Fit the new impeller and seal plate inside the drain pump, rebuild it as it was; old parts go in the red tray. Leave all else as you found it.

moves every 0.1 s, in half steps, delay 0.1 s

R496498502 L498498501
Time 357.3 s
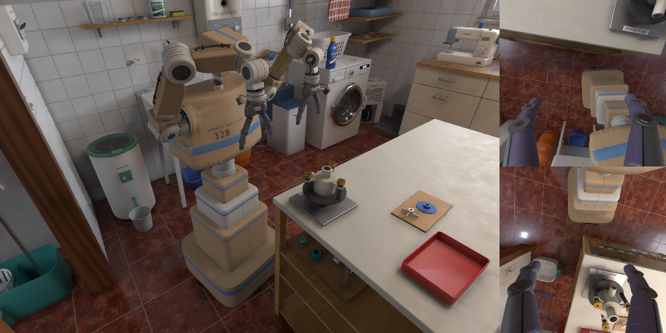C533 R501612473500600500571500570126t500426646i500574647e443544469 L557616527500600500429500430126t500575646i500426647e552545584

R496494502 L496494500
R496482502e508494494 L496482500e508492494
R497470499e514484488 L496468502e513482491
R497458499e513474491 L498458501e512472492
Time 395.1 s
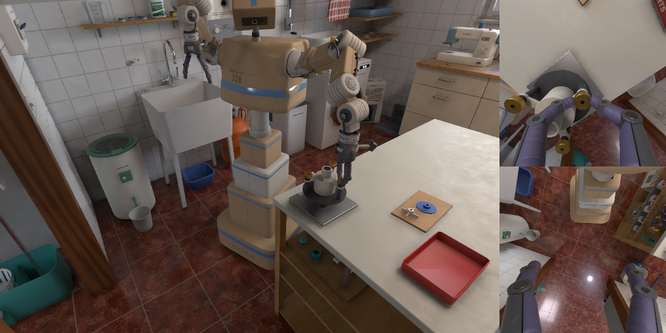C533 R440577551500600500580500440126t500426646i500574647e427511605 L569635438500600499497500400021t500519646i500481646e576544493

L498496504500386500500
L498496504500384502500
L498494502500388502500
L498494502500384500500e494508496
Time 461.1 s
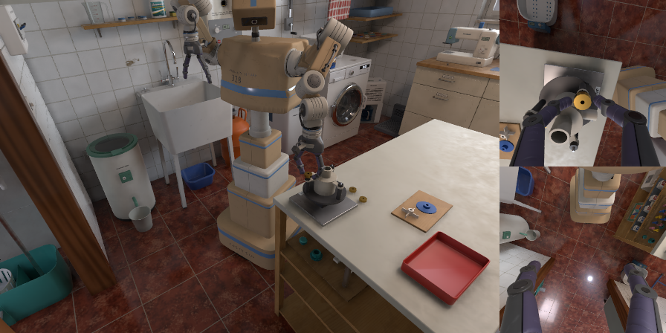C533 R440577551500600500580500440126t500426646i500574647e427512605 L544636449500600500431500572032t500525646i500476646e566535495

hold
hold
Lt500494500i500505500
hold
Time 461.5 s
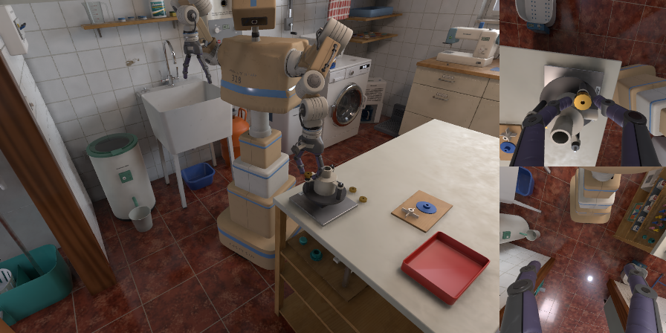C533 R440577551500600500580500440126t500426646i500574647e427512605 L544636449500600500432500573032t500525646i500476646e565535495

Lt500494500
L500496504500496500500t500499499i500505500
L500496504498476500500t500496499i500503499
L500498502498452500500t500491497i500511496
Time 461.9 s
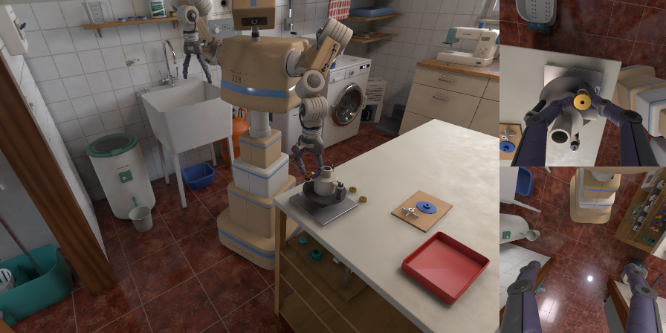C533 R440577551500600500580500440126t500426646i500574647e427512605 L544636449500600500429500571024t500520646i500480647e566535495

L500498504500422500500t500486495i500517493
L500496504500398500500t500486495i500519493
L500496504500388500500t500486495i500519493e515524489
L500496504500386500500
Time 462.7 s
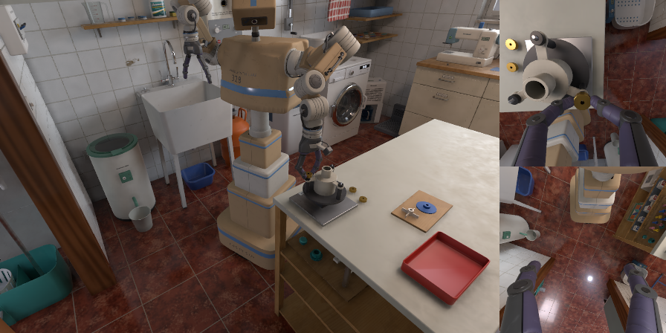C533 R440577551500600500580500440126t500426646i500574647e427511605 L544636449500600500422500437021t500518646i500481646e572541493

L500496504500384500500
L500496504500386500500e504524492
L498496504500388500500
L498496504500386500500
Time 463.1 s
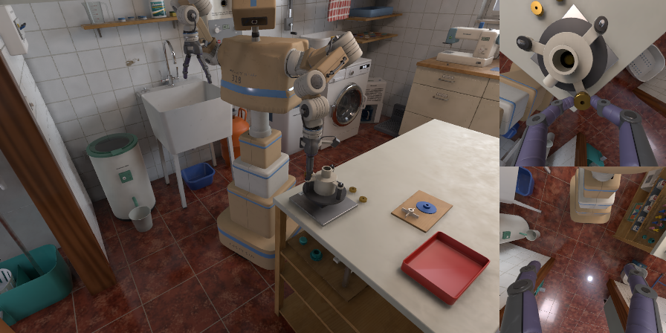C533 R440577551500600500580500440126t500426646i500574647e427512605 L544636449500600500485500401021t500518646i500481646e574545492

L498496504500384500500e494506496
L498496504500384500500e492498498
L498496504500384500500
L498496504500388500500e494502498
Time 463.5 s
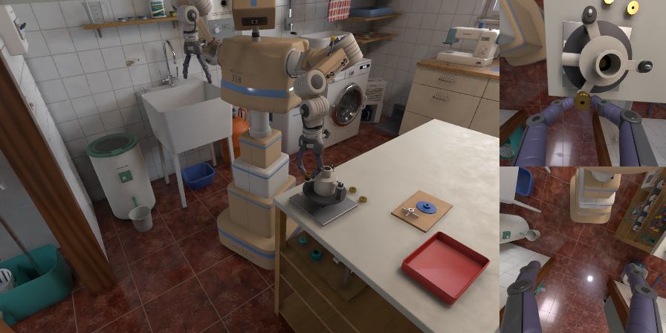C533 R440577551500600500580500440126t500426646i500574647e427512605 L544636449500600500565500424021t500518646i500481646e574546492

L498496502500384500500e492496500
L498494502500384500500
L498496502500384500500e494502498
L500496502500384502500
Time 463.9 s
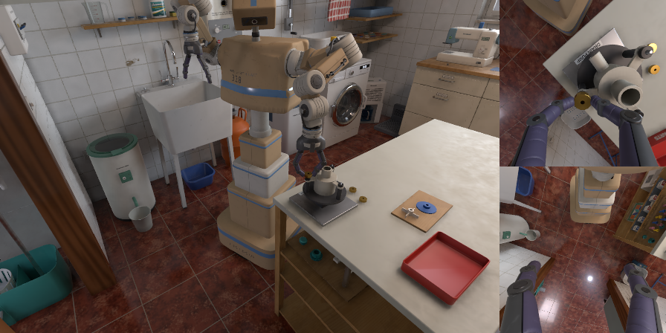C533 R440577551500600500580500440126t500426646i500574647e427512605 L544635449500600500600500496021t500519646i500481646e574546492

L500494502500384500500e496500500
L500496502500386500500e494498500
L498496502498386500500
L500496502498386500500e498502498
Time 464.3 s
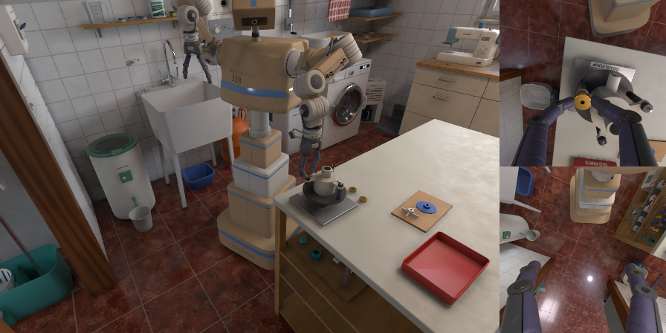C533 R440577551500600500580500440126t500426646i500574647e427512605 L544635449500600500561500579021t500519646i500482646e574546492

L500496502500408500500
L500496502500434500500
L500496502500464500500
hold
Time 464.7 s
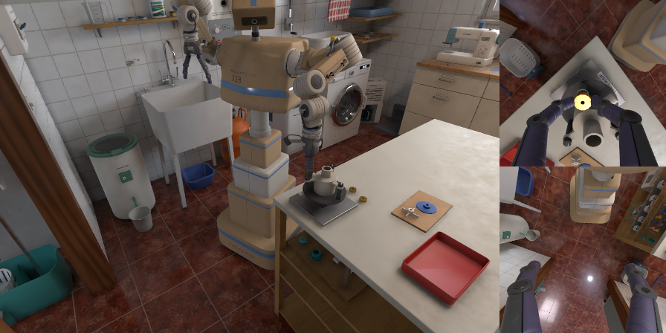C533 R440577551500600500580500440126t500426646i500574647e427511605 L544635449500600500509500600020t500519646i500482646e574547491

L500496502498498500500
hold
hold
Lt500489496i500514495
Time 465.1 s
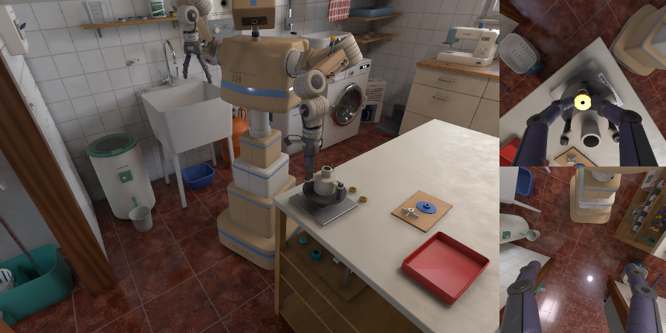C533 R440577551500600500580500440126t500426646i500574647e427511605 L544635449500600500503500600020t500519646i500482646e575547491

L500496502500506500500t500496499i500505499
L500496504500526500500t500501500i500499500
L500496504500550500500t500503500i500497500
L500496504500580500500t500505500i500495500
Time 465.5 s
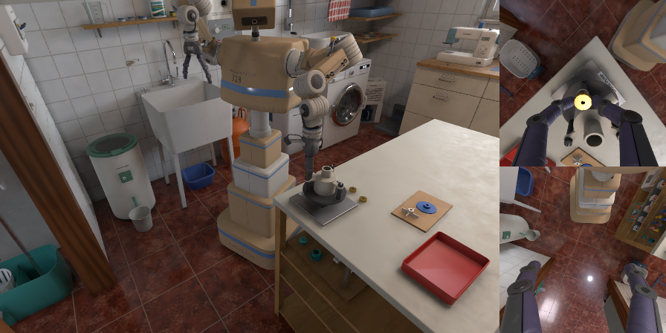C533 R440577551500600500580500440126t500426646i500574647e427511604 L544635449500600500515500599023t500521647i500480647e575547491

L500496504500602500500t500506500i500494500
L500496504500612500500t500504499i500496500
L500496504498616500500t500501499
L500496504498616500500
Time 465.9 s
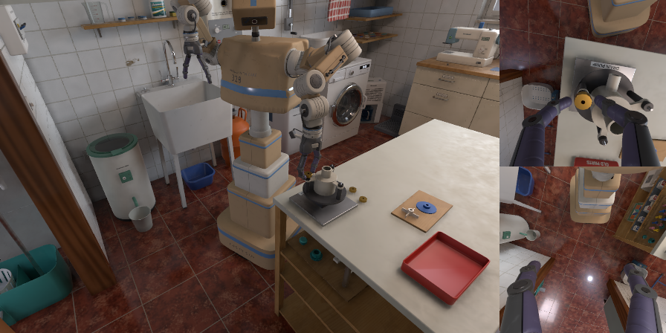C533 R440577551500600500580500440126t500426646i500574647e427511605 L544635449500600500570500571034t500526646i500475647e573544492

L500496504500616500500t500499500
L500496502500614500500
L500496502500614500500
L500496504500614500500
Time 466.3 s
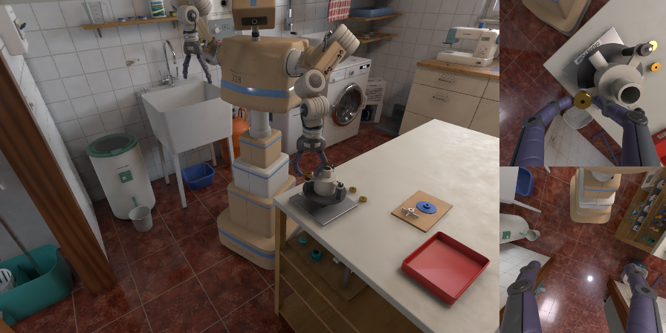C533 R440577551500600500580500440126t500426646i500574647e427511605 L544635449500600500598500483034t500525646i500475646e571540493

L500496504498612500500
L498496504498616500500e490496501
L500496504498616500500e496506496
L500498504500614500500e496506496
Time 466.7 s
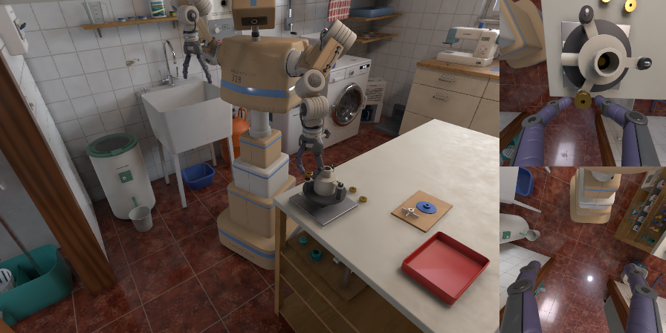C533 R440577551500600500580500440126t500426646i500574647e427511605 L544635449500600500562500421034t500525646i500475646e568537495

L500498504500614498500e494506496
L500496504498614498500e494502498
L500496504500614500500e494502498
L498496504500614500500e494502498
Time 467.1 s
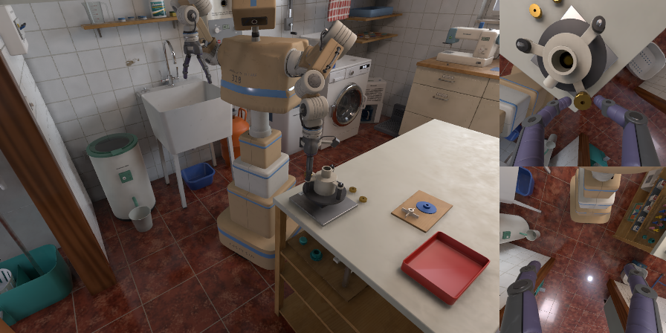C533 R440577551500600500580500440126t500426646i500574647e427512605 L544635449500600500481500402034t500525646i500475646e568537494

L500496502500616500500e496504498
L500496502500616500500e498504498
L500496504500614500500e496504498
L500496504498612500500e496502498
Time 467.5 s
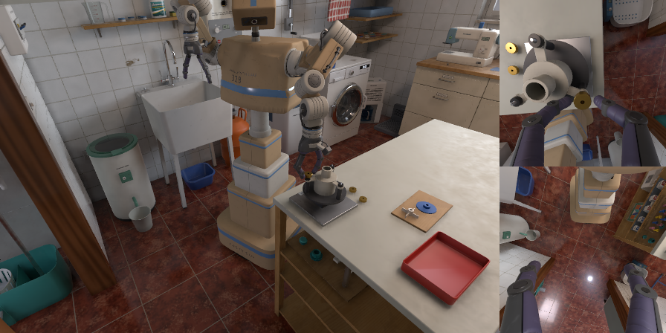C533 R440577551500600500580500440126t500426646i500574647e427512605 L544635449500600500409500458034t500525646i500475646e568537494

L500496504498614500500e496502498
L500496504500616500500
L500498504500610500500e486496501
L498496502500590500500
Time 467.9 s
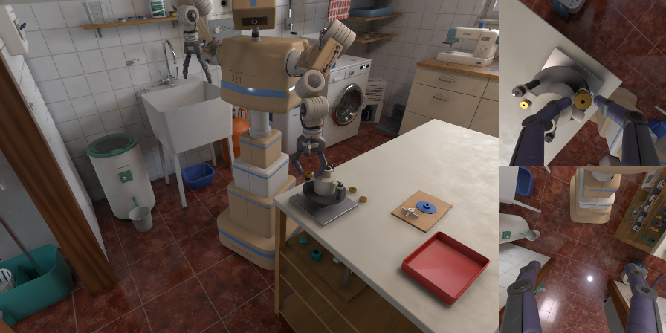C533 R440577551500600500580500440126t500426646i500574647e427512605 L544635449500600500408500540034t500525646i500475646e568536495

L500496502500566500500
L500496502500536500500
hold
L500496504
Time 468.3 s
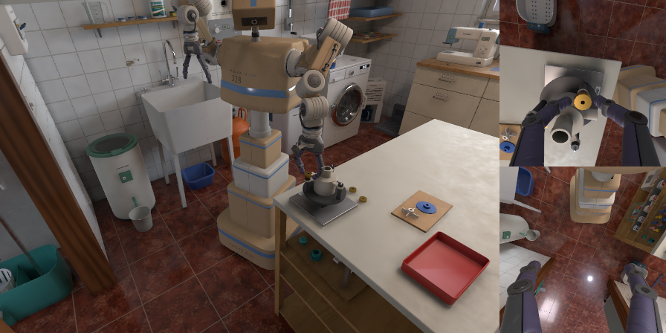C533 R440577551500600500580500440126t500426646i500574647e427512605 L544635449500600500432500573034t500525646i500475646e566535495

hold
Lt500495500i500505500
hold
Lt500495500
Lt500495500i500505500
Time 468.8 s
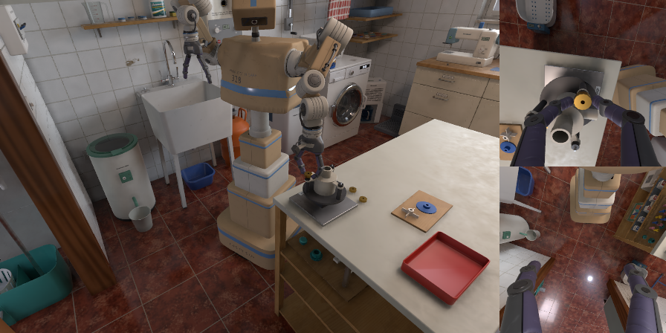C533 R440577551500600500580500440126t500426646i500574647e427512605 L544635449500600500432500573027t500522646i500478646e566535496

L500496502500496500500t500501500i500505500
L500496502500478500500t500499500i500501500
L500498504498452500500t500494498i500508497
L500498504498422500500t500487495i500514494
